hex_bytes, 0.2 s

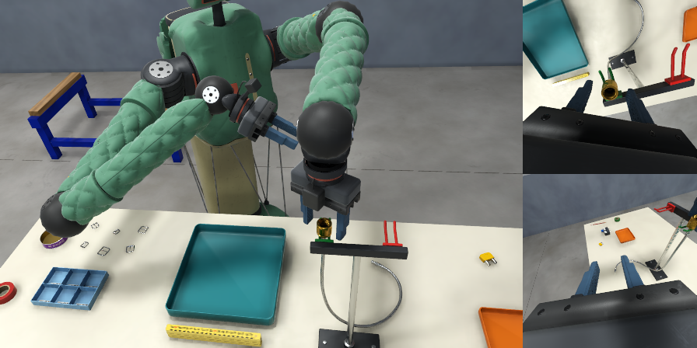R 29 536 776, 85 44 -30, -30 -7 -95, 40. L 67 557 522, 0 100 1, 78 0 -63, 60. Camera 930, -6 63 77, 100 9 0

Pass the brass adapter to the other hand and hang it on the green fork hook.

800800800800800800A357FF8057B3800800800742
